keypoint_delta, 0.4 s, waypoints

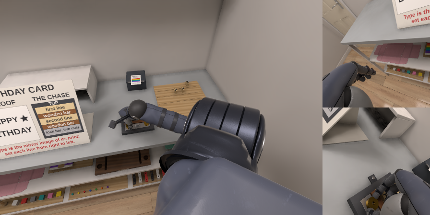R -165 620 438, -1 100 -1, -64 0 77, 10, tips 15 29 124, 16 64 126, 7 45 64, -10 42 57, -22 41 51. L -600 556 1, 0 100 0, 87 0 -49, 96, tips 15 12 123, 21 -106 124, 4 -106 125, -13 -107 122, -28 -104 102. Base. Head -60 48. Camera 656, 0 75 67, 100 0 0

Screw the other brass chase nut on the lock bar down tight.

R500501499480499504520499498t501506499i501493498m500500500r500500500l500500500 L500500500 B500500500 E500500
